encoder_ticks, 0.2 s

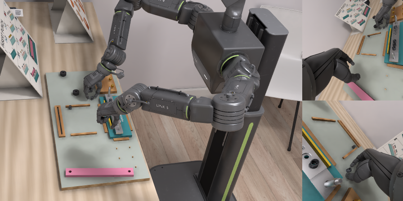R joints 96 40 -123 110 41 -47 82, 528 -125 35, 0 0 -100, 97 25 0, 11, tips 13 22 104, 13 56 105, 5 36 62, -8 34 55, -18 33 50. L joints 117 56 -125 108 95 -38 9, 536 198 173, 1 0 -100, -76 64 -1, 18, tips 12 -18 104, 13 -60 106, 6 -37 62, -9 -34 55, -18 -33 50. Torso joints 689. Base. Camera 827 1305 1208, -29 -73 -62, -96 26 14
3139,2501,644,3296,2510,1517,2984,11,13,22,104,13,56,105,5,36,62,-8,34,55,-18,33,50,3379,2688,631,3273,3131,1620,2146,18,12,-18,104,13,-60,106,6,-37,62,-9,-34,55,-18,-33,50,689,0,0,2048

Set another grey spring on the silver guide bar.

3134,2501,644,3294,2504,1517,2987,11,13,22,104,12,56,105,5,37,61,-8,34,55,-18,33,50,3379,2688,631,3273,3131,1620,2146,18,12,-19,104,12,-60,105,6,-37,62,-9,-34,55,-18,-33,50,689,0,0,2048
